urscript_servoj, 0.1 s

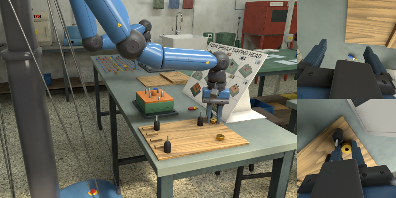R joints 2 23 61 0 -84 -70, 570 -230 24, 0 0 -100, 93 -37 0, 25. L joints 22 5 103 0 -108 67, 432 361 115, 0 0 -100, 100 -2 0, 94. Torso joints 770. Base. Camera 126 -1031 415, 22 92 -33, 97 -23 0
servoj([0.0274, 0.4076, 1.0644, -0.0044, -1.4711, -1.2231]) # right
rq_move(186) # right
servoj([0.3910, 0.0841, 1.8019, -0.0022, -1.8882, 1.1607]) # left
rq_move(1) # left
set_torso([0.770])
set_base([0.000, 0.000, 0.0000])

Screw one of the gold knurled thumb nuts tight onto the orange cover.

servoj([0.0266, 0.4029, 1.0869, -0.0046, -1.4888, -1.2223]) # right
rq_move(254) # right
set_base([0.000, 0.000, -0.0002])
